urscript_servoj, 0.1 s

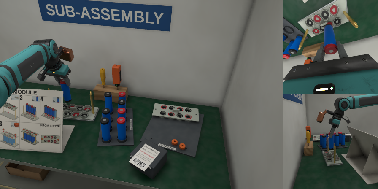R joints -17 0 98 -6 64 18, 701 179 992, 33 1 -94, -2 100 0, 37. Camera -72 -461 1587, 78 23 -58, 30 -95 2
servoj([-0.3024, -0.0057, 1.7116, -0.0992, 1.1124, 0.3080])
rq_move(169)

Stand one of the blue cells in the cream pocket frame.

servoj([-0.3641, 0.0381, 1.7096, -0.1186, 1.0746, 0.3801])
rq_move(192)
